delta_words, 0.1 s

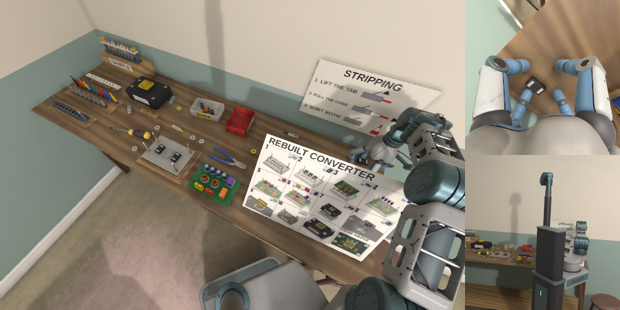R 549 679 380, 0 100 0, -93 0 37, 71, tips 0 -45 157, 45 0 157, 0 45 157, -45 0 157. Base. Head 70 58. Camera 696, 0 85 53, 100 0 0

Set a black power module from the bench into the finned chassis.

R left 2 down 2 near 7 tipaway 0 open 1t500500500i501500500m500500500r500500500 B500500500 E500500
